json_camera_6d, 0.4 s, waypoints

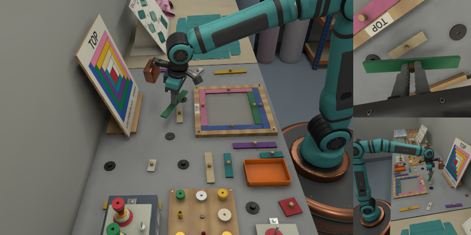R -7 -68 1096, -7 71 71, -33 65 -68, 10. Camera 767, -6 -74 -67
{"arm": {"position": [-0.007, -0.068, 1.096], "rotation": [0.942, 0.281, -0.184, -0.328, 0.651, -0.685], "gripper": 0.010}}

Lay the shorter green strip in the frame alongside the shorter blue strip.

{"arm": {"position": [0.096, -0.050, 1.066], "rotation": [0.649, 0.578, -0.495, -0.761, 0.472, -0.445], "gripper": 0.000}}
